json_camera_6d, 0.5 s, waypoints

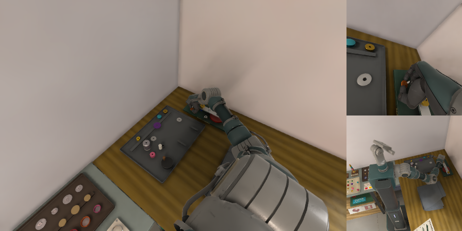R 110 -34 924, -6 67 74, -36 -71 61, 8, tips 17 30 107, 18 61 108, 6 45 63, -10 43 56, -22 42 51. Base. Head -46 48. Camera 682, 0 -67 -75
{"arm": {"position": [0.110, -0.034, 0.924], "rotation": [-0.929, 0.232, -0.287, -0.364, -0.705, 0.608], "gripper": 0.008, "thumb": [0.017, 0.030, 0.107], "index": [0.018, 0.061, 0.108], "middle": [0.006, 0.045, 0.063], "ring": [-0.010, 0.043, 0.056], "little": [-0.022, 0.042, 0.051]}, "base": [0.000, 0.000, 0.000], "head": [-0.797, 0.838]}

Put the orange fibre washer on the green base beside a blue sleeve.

{"arm": {"position": [0.110, -0.030, 0.928], "rotation": [-0.926, 0.204, -0.318, -0.364, -0.709, 0.604], "gripper": 0.000, "thumb": [0.017, 0.041, 0.102], "index": [0.020, 0.049, 0.101], "middle": [0.006, 0.045, 0.063], "ring": [-0.010, 0.042, 0.056], "little": [-0.021, 0.041, 0.051]}, "base": [0.000, 0.000, 0.000], "head": [-0.797, 0.838]}
